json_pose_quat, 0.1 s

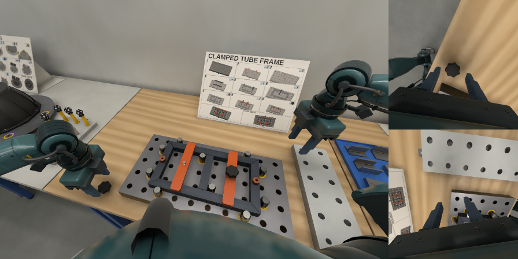R 341 -387 991, 0 1 -100, -99 12 0, 50. L 379 227 899, 0 1 -100, 98 -19 0, 60. Base. Head -11 45. Camera 109 -16 1349, 69 -14 -71, -20 -98 0
{"right": {"position": [0.341, -0.387, 0.991], "rotation": [0.003, -0.662, 0.749, 0.001], "gripper": 0.050}, "left": {"position": [0.379, 0.227, 0.899], "rotation": [0.001, -0.772, -0.635, -0.003], "gripper": 0.060}, "base": [0.000, 0.000, 0.000], "head": [-0.196, 0.786]}

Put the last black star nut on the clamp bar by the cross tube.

{"right": {"rotation": [0.004, -0.663, 0.748, 0.001]}, "left": {"position": [0.378, 0.229, 0.886], "rotation": [0.002, -0.772, -0.635, -0.003]}, "head": [-0.199, 0.786]}
